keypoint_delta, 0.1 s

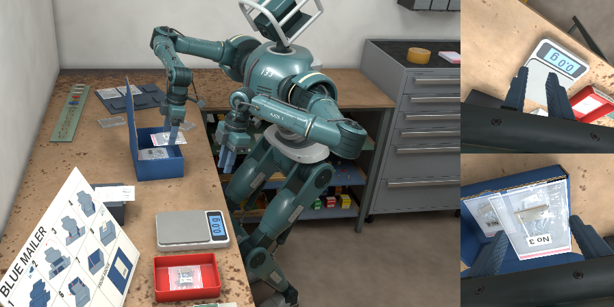R -156 775 1452, -17 98 -5, 30 0 -95, 81. L 30 741 1217, -18 98 -10, 49 0 -87, 24. Base. Camera 913, 3 50 87, 100 -6 0

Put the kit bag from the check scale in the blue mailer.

R501500499501499497498500505 L501500499500500501500500501 B497492486
